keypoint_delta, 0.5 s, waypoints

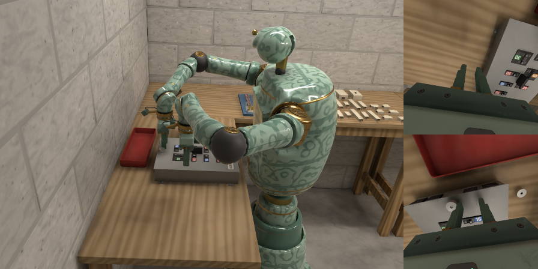R -129 723 1263, -1 100 -1, 0 1 100, 36. L -27 650 1020, 0 100 0, 0 0 100, 22. Base. Camera 1661, 2 47 88, 100 -4 0

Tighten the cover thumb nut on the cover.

R512500465501500500500500500 L500500500500500500500500500
